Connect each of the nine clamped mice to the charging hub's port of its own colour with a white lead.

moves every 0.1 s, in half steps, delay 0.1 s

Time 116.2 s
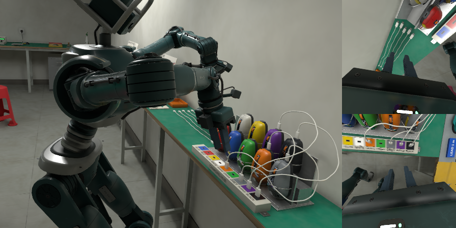C517 R546585458534594505560482422028e495526388 L550569565526588541428546447026e507517612

R480470497486490515500 L500500500506508507500
R487480498490494509500 L498500501504504505500
R494490500 Le498492499
L500500500500502500500
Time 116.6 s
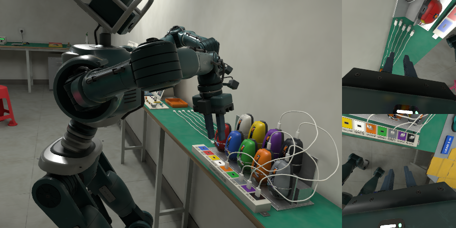C517 R541578457524597496568480429028e497521392 L550569566523587544422544454026e508516611

hold
hold
hold
hold
B500502502
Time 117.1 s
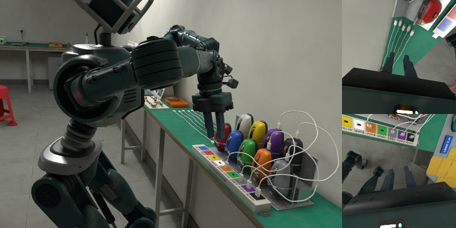C517 R541578457524597495568480429028e497521392 L550569566524587543422544455026e507515611

B500505508
B500510517
B499516527
B499522536
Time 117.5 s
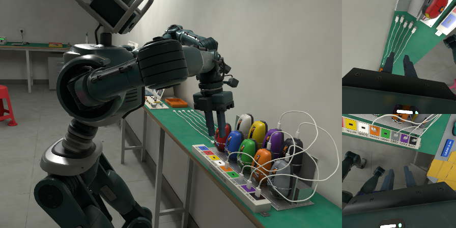C517 R542578463524597496570480431028e500521395 L548569572522587544424544453026e505515614

B499526543
B499530549
B498533555
B498536560
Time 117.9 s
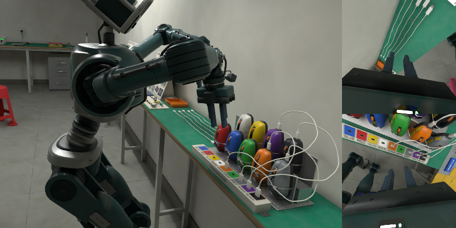C517 R547578488524597499578480441028e512521413 L539569596516587547430544443026e492515631

B498537562
B498537562
B498538563
B498537562
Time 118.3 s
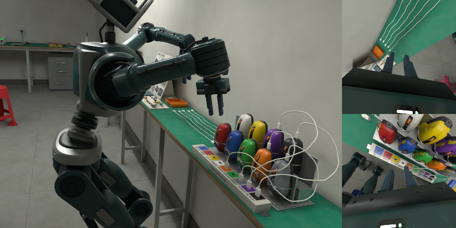C517 R548578523524597503587480456028e527521443 L521569628508587549442544432026e469515654

B498535558
B498533555
R499500498 B498529548
B499525542
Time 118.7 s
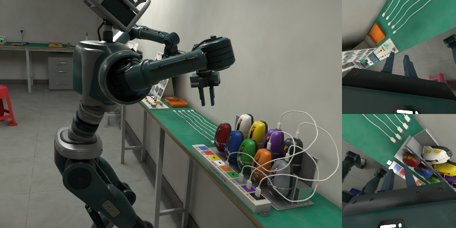C517 R543578555523597507594480471028e536521473 L499569654500587549454544423026e443516671

B499520534
B500515525
B500509516
hold
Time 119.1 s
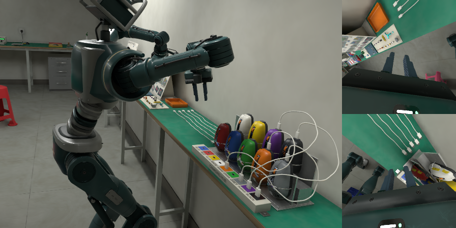C517 R539578572522597509596480480028e539521492 L485569666495587549461543419026e426516679

hold
hold
hold
hold
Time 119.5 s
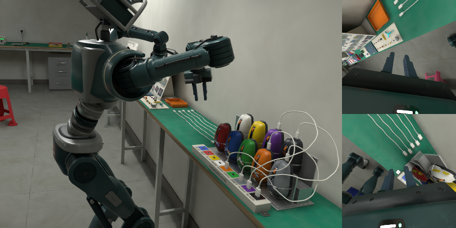C517 R539578572522597509596480480028e540521494 L485569667495587549461544419026e424515680

hold
hold
R502504501496498501495 L505506503501502502495
R505510503492496500500 L510514505502506506500
R507522504486492502500 L517526509502510512500
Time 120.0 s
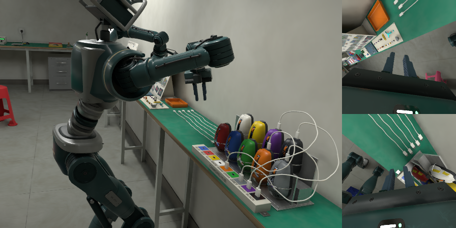C517 R539579572522597508596480481023e540521494 L485570667495587549460543419021e425516680

R512528505480490502500 L524536512501514516500
R515536508474488504500 L530546516501516518500
R517540509470486503500 L535552519502520522500
R517542509468484503500 L537554520504522522500
